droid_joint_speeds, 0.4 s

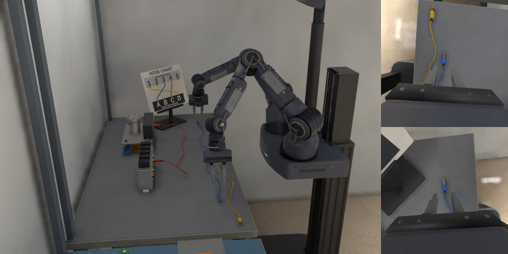R joints -112 -51 -119 90 -89 74 106, 449 -530 932, 0 -34 -94, -100 -1 0, 32. L joints -49 64 -70 112 31 37 65, 425 272 931, -1 34 -94, 100 2 0, 32. Torso joints 582. Base. Camera 591 1620 1715, -4 -93 -38, -100 5 -3

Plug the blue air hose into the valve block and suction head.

[0.00, -0.02, -0.01, -0.01, -0.02, -0.01, 0.00, 0.71, 0.03, 0.01, 0.02, 0.00, 0.01, -0.02, -0.01, 0.71, 0.000, 0.000, 0.000, 0.000]
